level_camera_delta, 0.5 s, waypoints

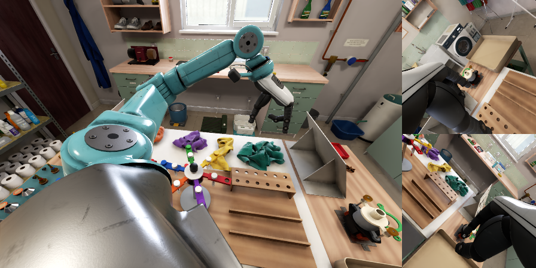R 479 262 -111, 0 100 0, 2 0 100, 9, tips 15 29 124, 15 64 125, 6 43 74. L 198 262 352, -1 100 0, -89 -1 45, 57, tips 15 0 126, 20 -96 127, 5 -48 99. Base. Head 58 41. Camera 729, 0 65 76, 100 0 0

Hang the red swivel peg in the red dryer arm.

R500500500500500500499t500500500i500501500m500500500 L500500500500500500513t500512497i496491497m501505476 B500500500 E500500
